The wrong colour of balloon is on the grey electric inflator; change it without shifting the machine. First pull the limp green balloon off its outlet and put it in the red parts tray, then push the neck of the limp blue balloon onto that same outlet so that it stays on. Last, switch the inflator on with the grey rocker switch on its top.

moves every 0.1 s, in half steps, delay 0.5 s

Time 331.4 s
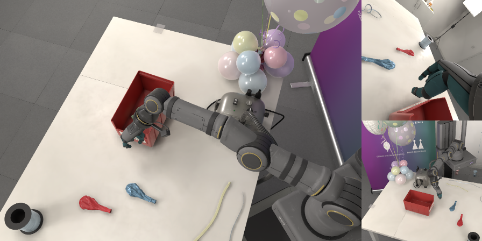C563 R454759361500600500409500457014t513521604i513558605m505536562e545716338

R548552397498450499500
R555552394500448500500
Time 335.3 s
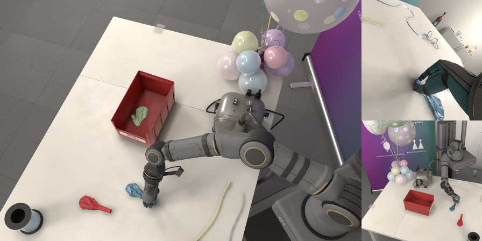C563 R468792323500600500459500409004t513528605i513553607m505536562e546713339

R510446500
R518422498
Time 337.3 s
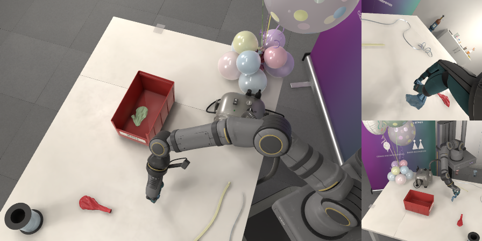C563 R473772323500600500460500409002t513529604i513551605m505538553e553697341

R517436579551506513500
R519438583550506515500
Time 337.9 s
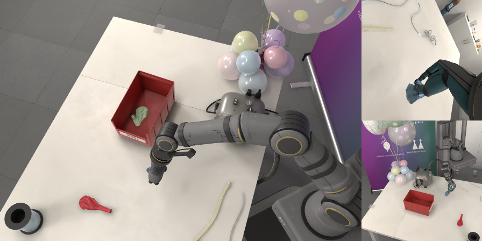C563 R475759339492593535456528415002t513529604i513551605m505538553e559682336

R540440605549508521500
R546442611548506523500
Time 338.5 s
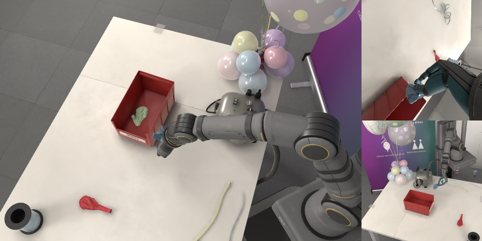C563 R481744362483570570446553434002t513529604i513551605m505538553e570669328

R584460615540494527500
R592468613537488527500
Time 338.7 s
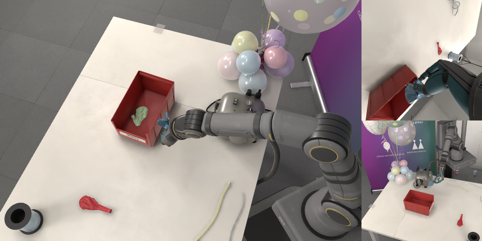C563 R484739371481559578442557442002t514529604i513551605m505538553e574666326

R604478607533480530500e563492528
R612490598527474528500e561498534
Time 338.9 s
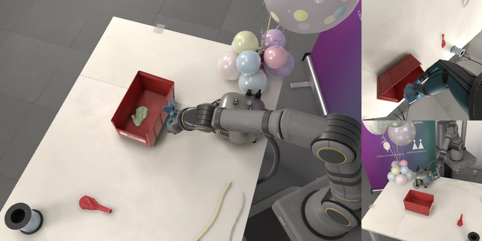C563 R488736378478551584438559448002t514529604i513551605m505538553e577664324

R618506575516464526500
R620522555504458522500
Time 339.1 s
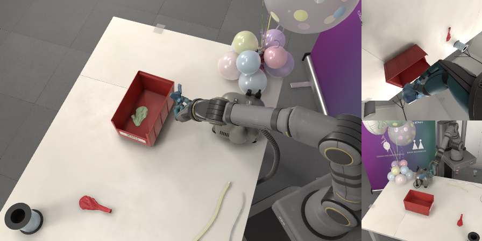C563 R493732388475538589434561455002t514529604i513551605m505538553e581662323

R622534534492454519500
R623544518481452514500
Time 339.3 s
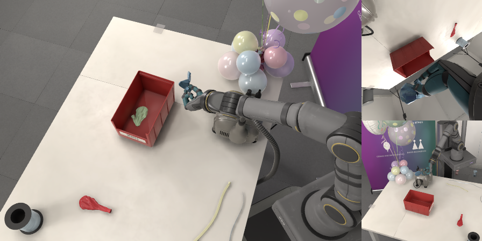C563 R502728399469525592430560460002t514529604i513551605m505538553e585661323

R624548506474454509500
R626548499468456505500
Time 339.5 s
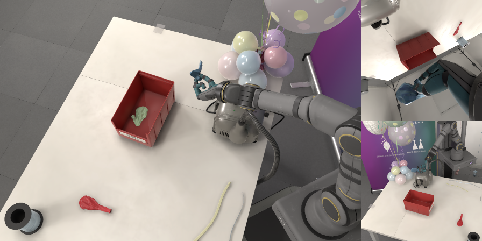C563 R510727407461514591428557460002t514529604i513551605m505538553e590661326

R632546495464460503500
R635546493460464499500
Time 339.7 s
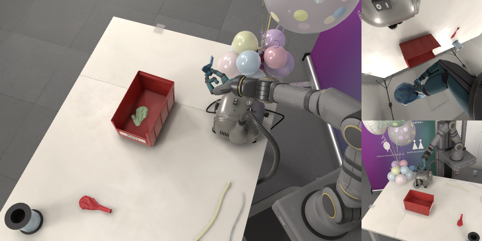C563 R517727411453511588429555456002t514529604i513551605m505538553e594661329

R627546492463468497500
R611548493467474495500
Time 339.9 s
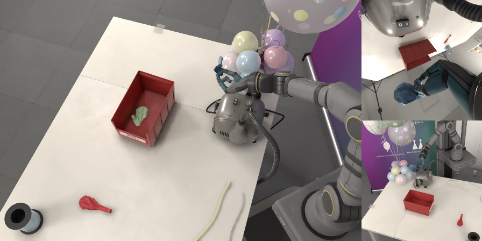C563 R528731413440512579434548442002t514529604i513551605m505538553e597662333

R577552494478482497500
R546554497487490498500e521534541
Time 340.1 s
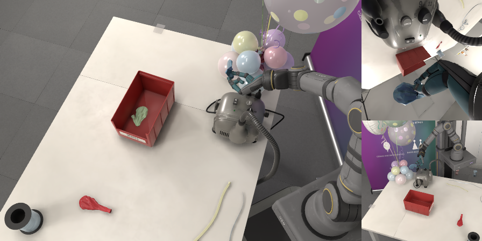C563 R538735412431517570441542431002t514529604i513551605m505538553e600664337

R518542498e515524527
R506526499498498499500
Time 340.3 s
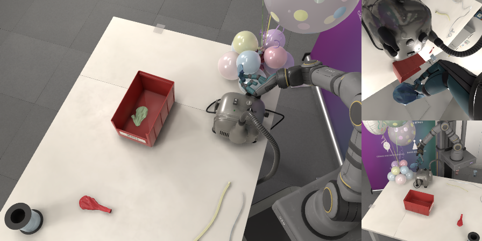C563 R549739412425524561448534422002t514529604i513551605m505538553e603666341

hold
hold
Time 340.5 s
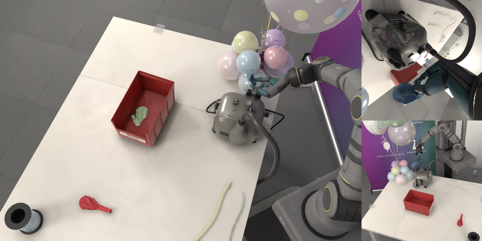C563 R557743411421530553454528416002t514529604i513551605m505538553e605669345

hold
Rt500514495i502487496
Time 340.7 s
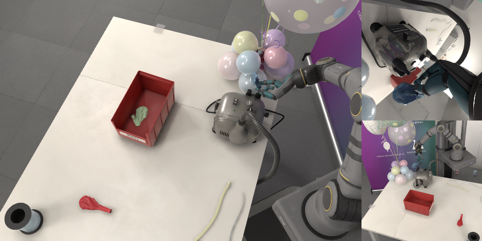C563 R561747410420532550456525414002t514529604i513551605m505538553e607672349

hold
hold
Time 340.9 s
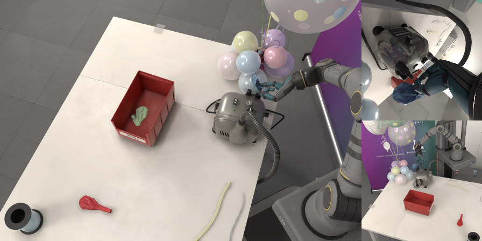C563 R561749410419532549457524413002t514529604i513551605m505538553e608674350

hold
R497498498
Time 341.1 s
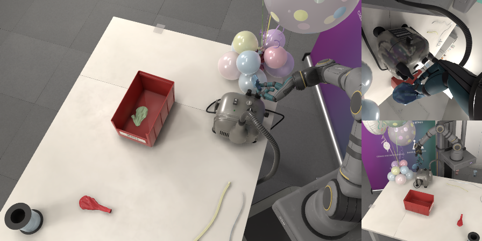C563 R561750410419533549457524413002t514529604i513551605m505538553e608674350

hold
hold
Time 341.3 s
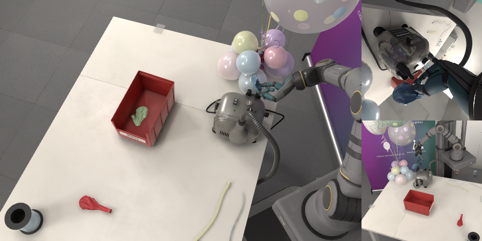C563 R561750410419533549457525413002t514529604i513551606m505538553e608674350

hold
R500504500
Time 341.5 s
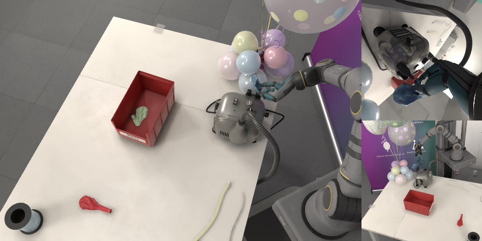C563 R561750410419533549457525413002t513529604i513551606m505538553e608674350

R502508501
R503512499
R501510498
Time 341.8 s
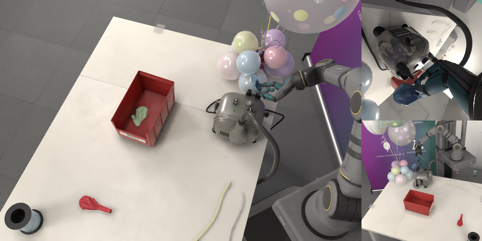C563 R561750410419533549457525413002t513529604i513551606m505538553e608674350

R501508498
hold
hold
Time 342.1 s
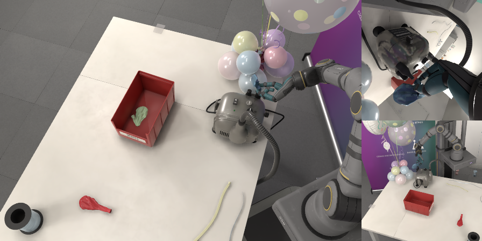C563 R561750410419533549457525413002t513529604i513551606m505538553e608674350

R503500499
hold
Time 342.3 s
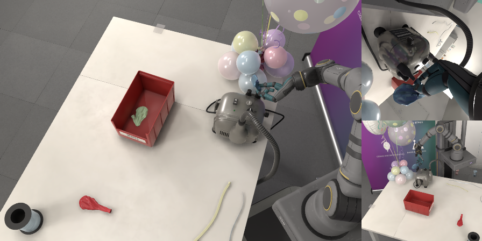C563 R561750410419533549457525413002t513529604i513551606m505538553e608674351

R503500499
R503502499498500506500
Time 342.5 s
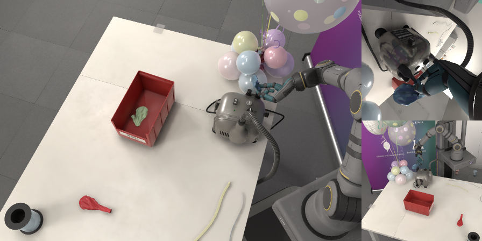C563 R562751410419533549457525413002t513529604i513551606m505538553e608675351

R503506499497500515500
R503508499496500527500
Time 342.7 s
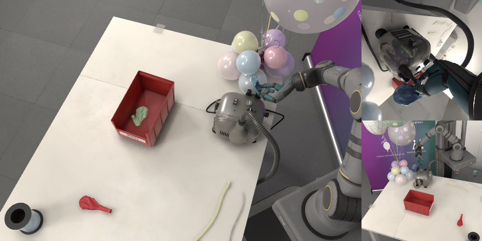C563 R562752410419533549457525413002t513529604i513551606m505538553e608675351

R503510499495500535500
R503512499495500543500
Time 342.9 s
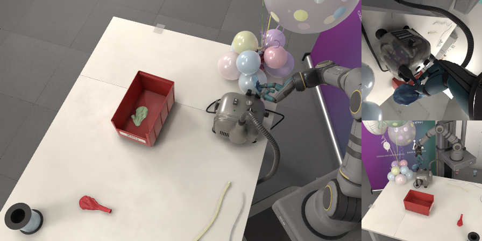C563 R562752410419533550457525413002t513529604i513551606m505538553e608675351

R503514499495500547500
R503514499494500544500
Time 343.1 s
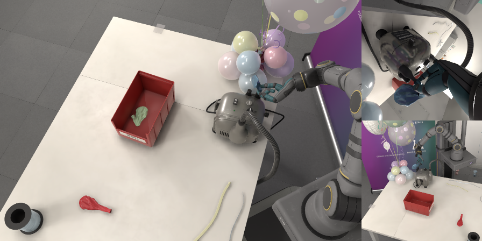C563 R562752410419532549457524413002t513529604i513551606m505538553e609675352

R501514498495500540500
R500512500496500527500
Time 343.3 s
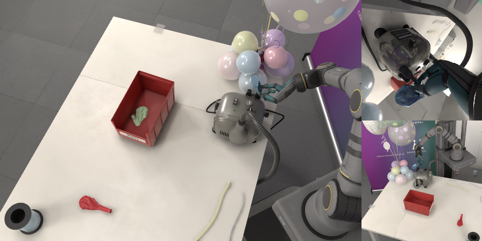C563 R562752410418528549455521413002t513529604i513551606m505538553e610677353

R498510499
R498506499
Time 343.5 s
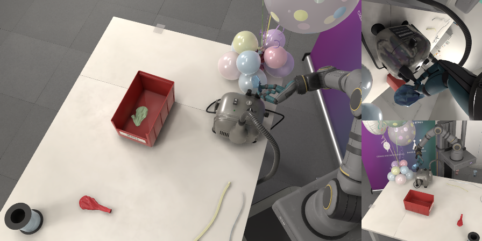C563 R563753411415520549454515413002t512529604i513551606m505538553e612681356

hold
Rt503514495
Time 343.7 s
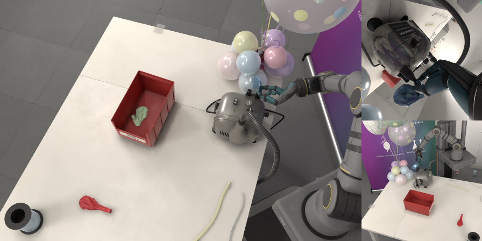C563 R563754411413510548452507412002t512529604i513551606m505538553e614685359

hold
hold
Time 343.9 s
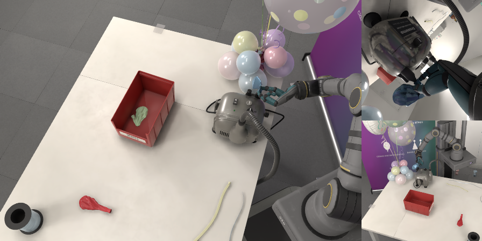C563 R563755411412502548452501412002t512529604i513551606m505538553e616689361

Rt502507498i501493498
Rt499500500i500499500
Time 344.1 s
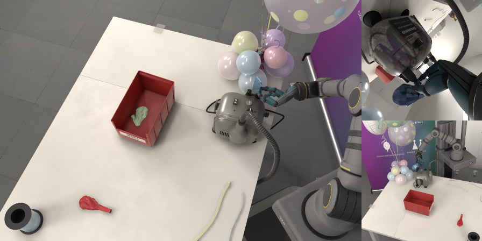C563 R563755411412500548452500412002t512529604i513551606m505538553e616691362

Rt500499500i500501500
Rt500499500i500502500
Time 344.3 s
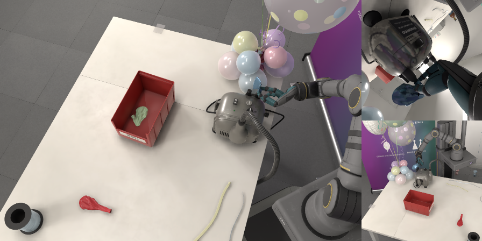C563 R563755411412500548452500412002t512529604i513551606m505538553e616691362

Rt501498500i500502500
Rt501498500i500503500
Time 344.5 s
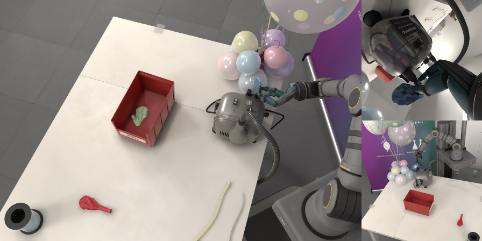C563 R563755411412500548452500412002t512529604i513551606m505538553e616691362

Rt501492500i500507500m500499503
Ri500507499m500498504
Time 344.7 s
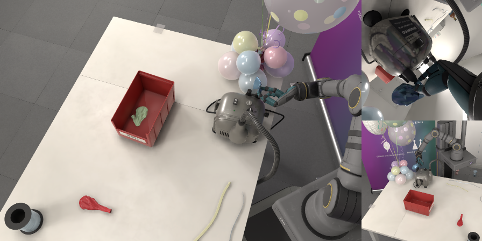C563 R563755411412500548452500412004t512528604i513552606m505538553e616691362

Rt500494500m500498506
Rt500497500m500500505
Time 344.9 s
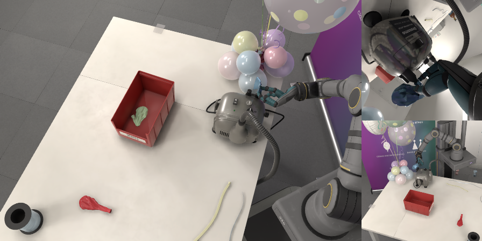C563 R563755411412500548452500412005t511527604i513553606m505538553e616691362

Rm500501505
hold
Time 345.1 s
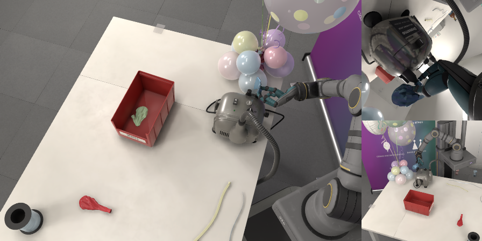C563 R563755411412500548452500412007t512526604i513554606m505538553e616691362

R506498494
R522496486
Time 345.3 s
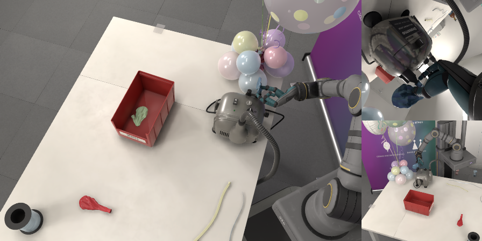C563 R563755411412500548452500412014t512521604i513559606m505537555e616691362

R536488479498500496500
R543476476493500488500
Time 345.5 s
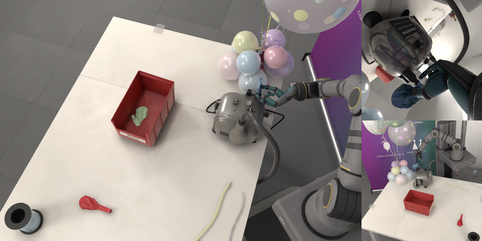C563 R563755411412500548452500412016t512519604i513561605m505536559e616691362

R539464478489500481500i500499500
R530454481486500471500
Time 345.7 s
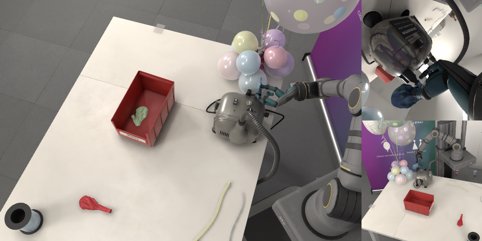C563 R563755411412500548452500412018t512519604i513561605m505537561e616691362

R519456486485500473500e490442457
R510470492489500481500
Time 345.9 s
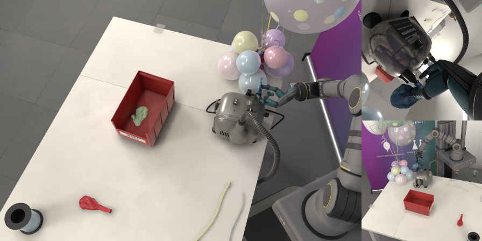C563 R564755410412500548452500412018t512519604i513561605m505537562e617690362

hold
hold
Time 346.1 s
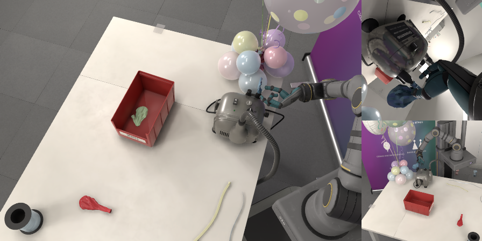C563 R567754408412503548452500412018t512518604i513561605m505537562e617688360

hold
hold
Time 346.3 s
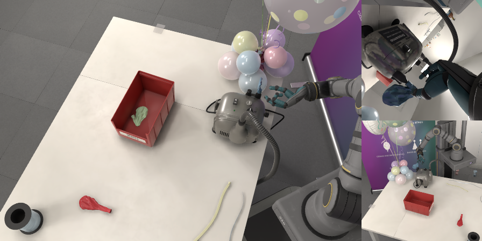C563 R570751407413510548452500413018t512518604i513561605m505537562e617683357

R490484493496504485500
R485470487493508471500
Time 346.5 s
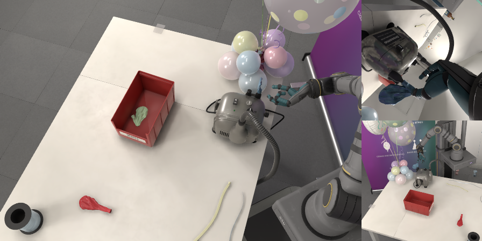C563 R572748406414518548451500413017t512518604i513560605m505537562e616679354

R478458483491512460500
R476454482490514454500
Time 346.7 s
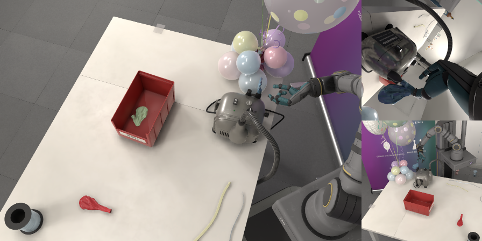C563 R572748406414520548451500413017t512518604i513560605m505537562e616679354

R474452482488514453500
R474452482488514453500
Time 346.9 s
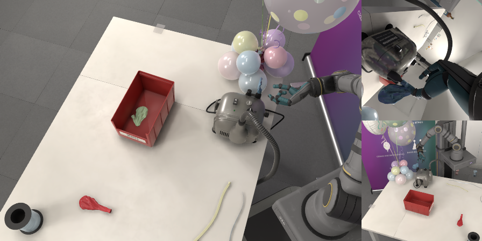C563 R572748406414520547452500413017t512518604i513560605m505537562e616679353

R472454484488514453500
R471458483488514453500
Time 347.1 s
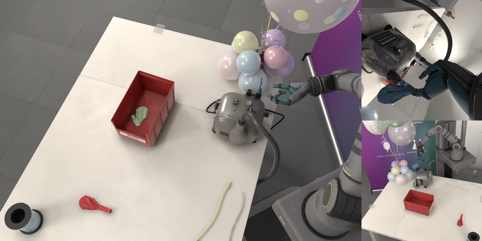C563 R571746405416525548450501413017t512518604i513560605m505537562e614676351

R463468487488514453500
R455482491488514453500
